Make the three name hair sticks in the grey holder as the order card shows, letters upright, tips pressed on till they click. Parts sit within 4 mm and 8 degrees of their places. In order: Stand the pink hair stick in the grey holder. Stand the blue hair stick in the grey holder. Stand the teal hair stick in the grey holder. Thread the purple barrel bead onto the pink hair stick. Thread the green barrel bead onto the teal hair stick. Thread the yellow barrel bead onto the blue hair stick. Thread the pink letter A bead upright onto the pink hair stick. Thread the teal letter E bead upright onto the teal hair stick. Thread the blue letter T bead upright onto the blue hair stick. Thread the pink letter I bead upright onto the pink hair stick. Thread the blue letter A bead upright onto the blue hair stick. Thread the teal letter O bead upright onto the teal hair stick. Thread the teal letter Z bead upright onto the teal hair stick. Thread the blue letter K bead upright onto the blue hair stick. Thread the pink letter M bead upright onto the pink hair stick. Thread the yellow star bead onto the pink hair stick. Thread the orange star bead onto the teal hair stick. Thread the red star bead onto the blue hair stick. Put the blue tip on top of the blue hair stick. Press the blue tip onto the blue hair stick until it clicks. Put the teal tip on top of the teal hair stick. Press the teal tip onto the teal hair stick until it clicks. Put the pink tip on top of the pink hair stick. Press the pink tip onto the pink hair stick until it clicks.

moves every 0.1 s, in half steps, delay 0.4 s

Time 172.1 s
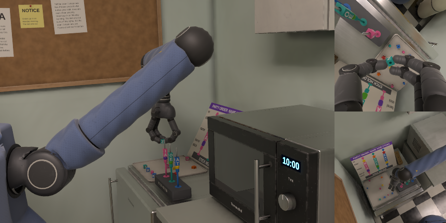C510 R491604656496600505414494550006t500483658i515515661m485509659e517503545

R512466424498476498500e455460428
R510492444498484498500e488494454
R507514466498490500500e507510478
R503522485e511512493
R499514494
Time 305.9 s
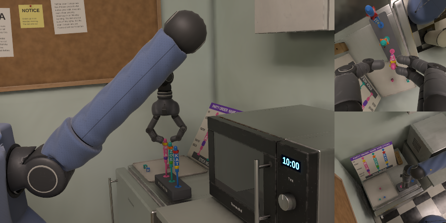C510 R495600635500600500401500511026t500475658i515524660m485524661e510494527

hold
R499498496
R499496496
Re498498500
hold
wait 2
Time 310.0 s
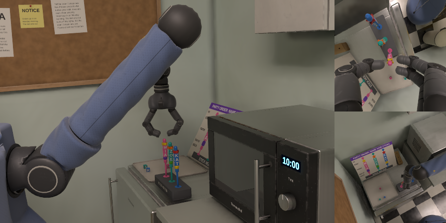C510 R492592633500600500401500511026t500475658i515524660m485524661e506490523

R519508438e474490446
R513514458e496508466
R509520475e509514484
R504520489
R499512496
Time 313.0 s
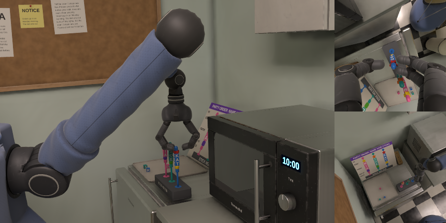C510 R505600605500600500401500511026t500475658i515524660m485524661e506495495

hold
R500496498
hold
R499496496
hold
hold
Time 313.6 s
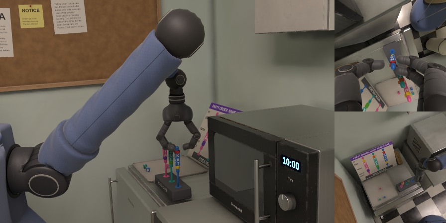C510 R506600605500600500401500511026t500475658i515524660m485524661e506495495

hold
R500498498
hold
hold
hold
hold
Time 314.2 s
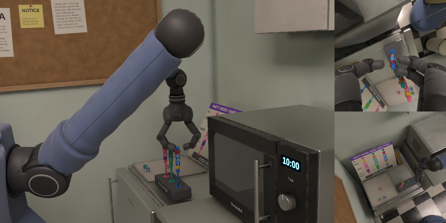C510 R506600604500600500401500511026t500475658i515524660m485524661e506495495

hold
R492496500
R484496504
R481498506
R481498506
R486498503
R492496500
hold
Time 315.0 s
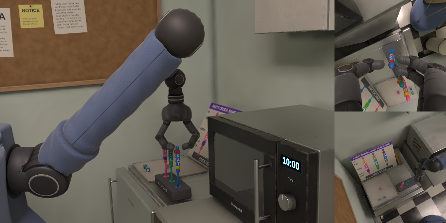C510 R505600605500600500401500511026t500475658i515524660m485524661e506495495

R496496499
hold
R496498499
R494496499
hold
R496496499
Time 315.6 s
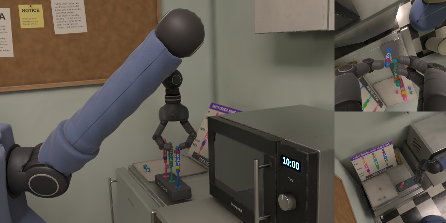C510 R502600606500600500401500511026t500475658i515524660m485524661e506495497

R496498499
R496498499
R496498499
hold
hold
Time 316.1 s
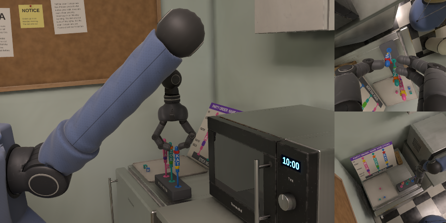C510 R502600606500600500401500511026t500475658i515524660m485524661e506495497

R500496498
R502496498
R501494496
R501490496t500495501i500504500m500504500
R501478496t500488501i500512502m500512502
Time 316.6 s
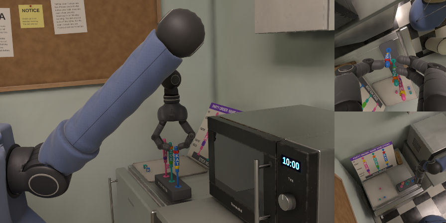C510 R501600606500600500401500511026t500475658i515524660m485524661e506495497

R498462498t500486509i500520515m500520515
R489440507t500483516i500514514m500513514
R478428513i500506509
R468428522i500503504m500503504e465462518
R459438528t500498502m500503502e469464525
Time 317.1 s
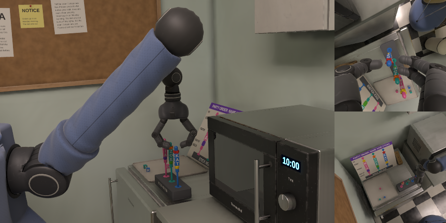C510 R502597606500600500401500511041t500467660i515531662m485532663e505494496

R463454527
R470466521
R480478513
R487486505
R492492502
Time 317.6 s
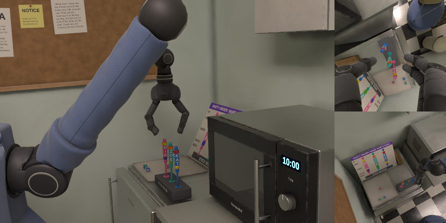C510 R495580611501600500401501511070t500453676i515545676m485545677e496484499

hold
hold
hold
R498496498
hold
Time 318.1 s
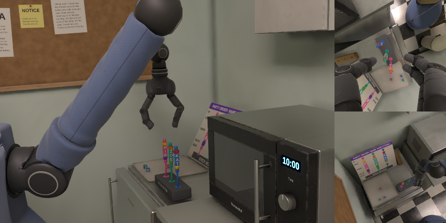C510 R491576614500600500401500511070t500453675i515545677m485545677e493481502

hold
hold
hold
hold
hold
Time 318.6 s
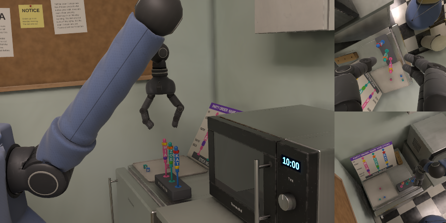C510 R491576614500600500401500511070t500453675i515545677m485545677e493481503

hold
hold
hold
hold
hold
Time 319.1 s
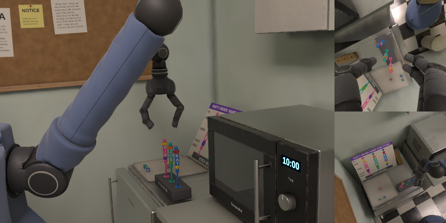C510 R491576614500600500401500511070t500453675i515545677m485545677e493481503

done
